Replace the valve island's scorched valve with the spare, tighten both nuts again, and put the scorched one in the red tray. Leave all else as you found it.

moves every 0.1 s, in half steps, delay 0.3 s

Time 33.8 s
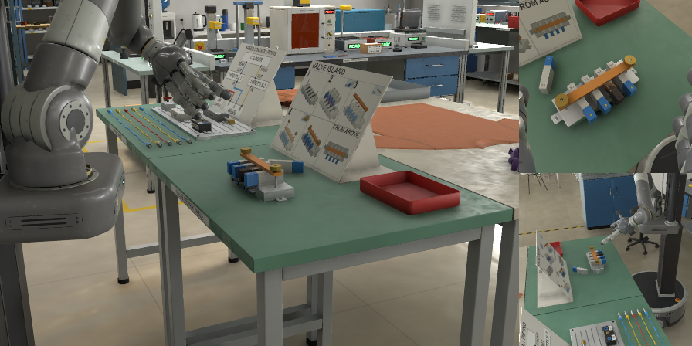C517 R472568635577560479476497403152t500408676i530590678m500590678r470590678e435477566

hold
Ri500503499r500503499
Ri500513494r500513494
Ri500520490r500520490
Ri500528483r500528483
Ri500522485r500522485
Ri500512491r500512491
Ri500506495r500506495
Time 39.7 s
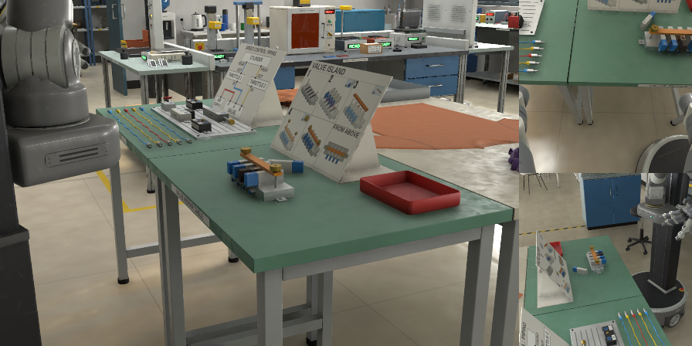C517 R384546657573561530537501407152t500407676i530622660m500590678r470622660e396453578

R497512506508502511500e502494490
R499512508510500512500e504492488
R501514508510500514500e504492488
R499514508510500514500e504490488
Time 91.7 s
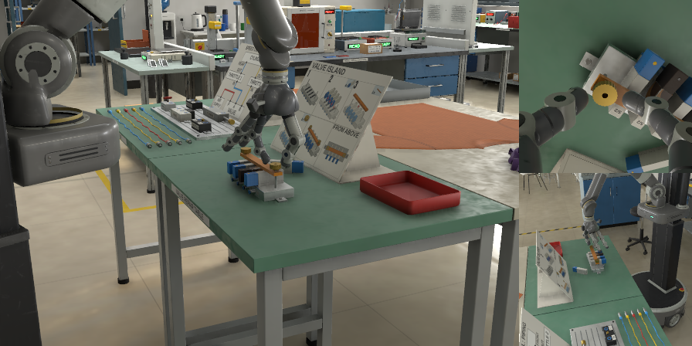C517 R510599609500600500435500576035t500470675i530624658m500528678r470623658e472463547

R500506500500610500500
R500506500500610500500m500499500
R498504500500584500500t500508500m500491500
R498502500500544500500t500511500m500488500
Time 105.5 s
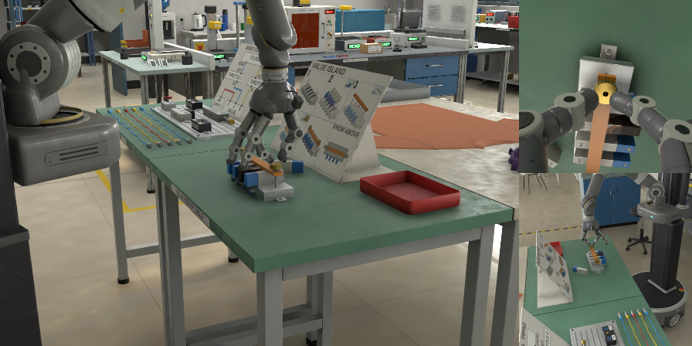C517 R510597609500600500412501452009t500481674i530604672m500513676r470604672e483470533

Rt500499501m500501501r500515489
Rt500501500m500501500r500505495
Rt500501500
Rt500494500i500501499m500508501
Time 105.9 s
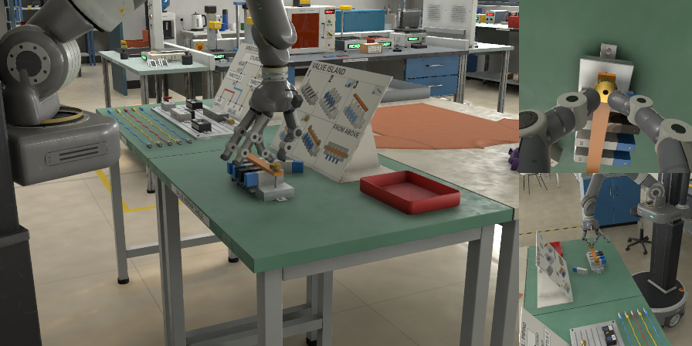C517 R510597609500600500412500452008t500482676i530622660m500514678r470622660e484471532

Rt500486501m500515501
Rt500487500
Rm500509500
R500498500
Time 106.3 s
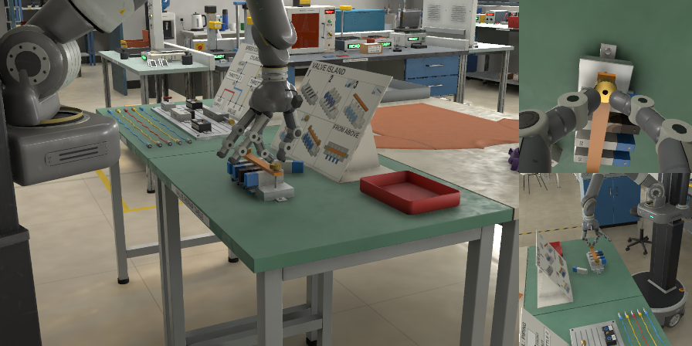C517 R510597609500600500412500452013t500480676i530624658m500517678r470624657e484471532

Rt500498500
hold
hold
hold
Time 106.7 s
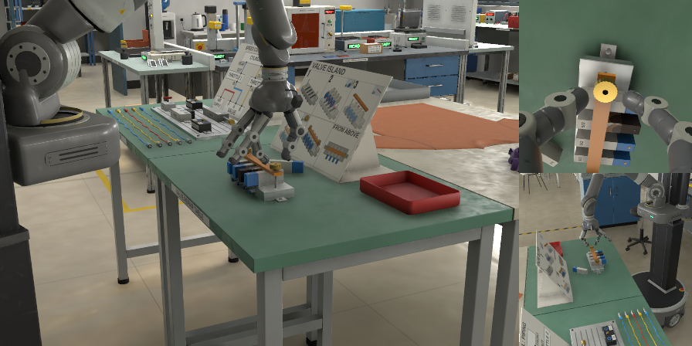C517 R510596609500600500412500452036t500469676i530623658m500529678r470625657e484471532

hold
R500506500
R500514498
R500520498
R500522500t500504500m500495500
R500518500t500512500m500488500
R500510500m500488500
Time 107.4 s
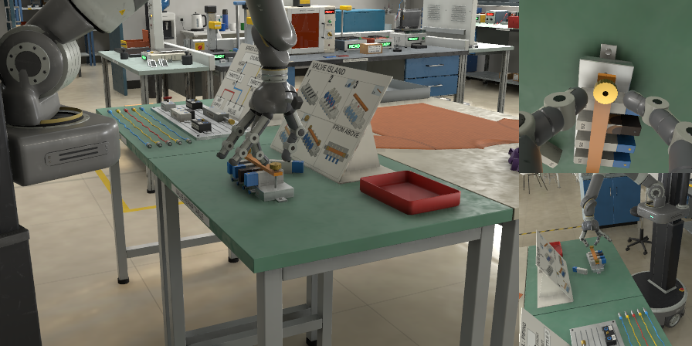C517 R510599609500600500412500452036t500469676i530623658m500529678r470625657e485472533

Rt500505500m500497500
Rt500501499i500500499m500495498r500498502
Rt500504497i500497503m500490495r500495504
Rt500507496i500493506m500486494r500493506
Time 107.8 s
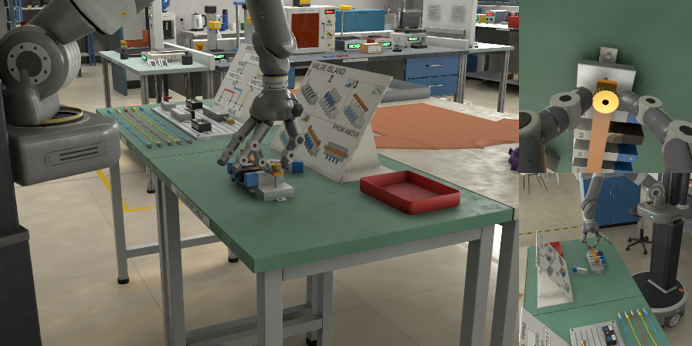C517 R510601609500600500412500452022t500476677i530623658m500522679r470625657e486473533

Rt500507497i500492506m500488495r500492506
Rt500509498i500491507m500487496r500492506
R500498500500494500500i500493505r500492506
R500496500500486500500i500494504r500492505
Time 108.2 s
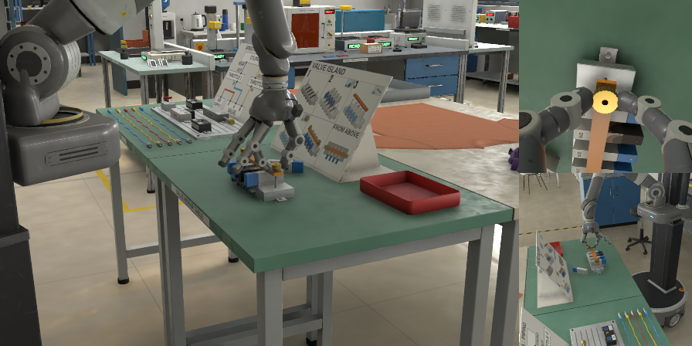C517 R510602609500600500412500452021t500476675i530618663m500520678r470619661e486474533

R500496500500480500500r500492505
R500494500500478500500i500496502r500492505
R500494500500482500500i500496502r500492505
Ri500495503r500492504
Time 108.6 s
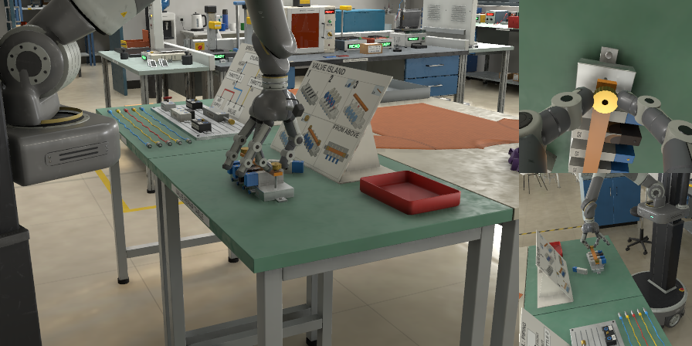C517 R510602609500600500416500446021t500476676i530609670m500521678r470609668e486474533

R500496500500498500500i500494503r500492504
hold
Rt500508497r500496502
R500498500i500497501
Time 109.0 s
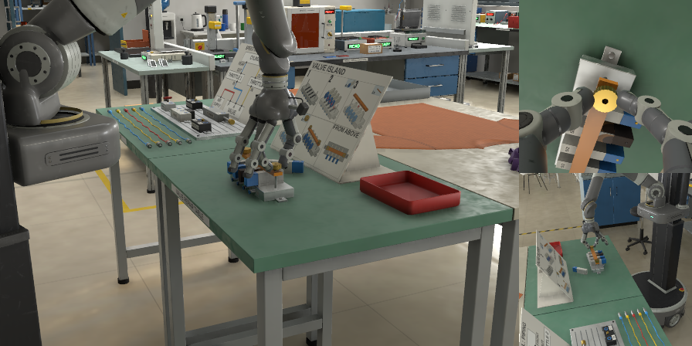C517 R510601609500600500422500438021t500477676i530603673m500521678r470600674e486474533

R500494500i500496501
R500486500
R498476500500502500500
R494466499500514500500
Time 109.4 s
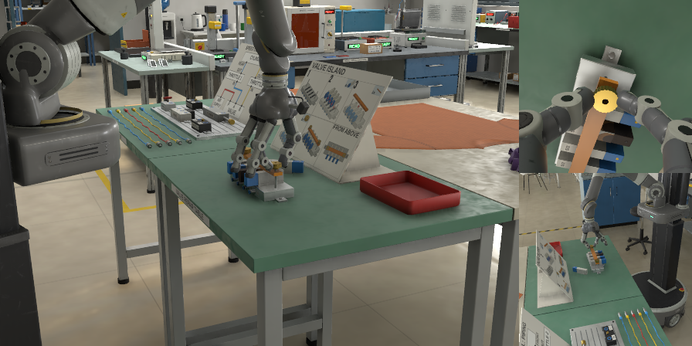C517 R510600609500600500422500437021t500477676i530597675m500521678r470595676e486474533

R490464498500532500500
R484470497500554500500
R479482494500576500500e477474502
R473490494500590502500e467466519
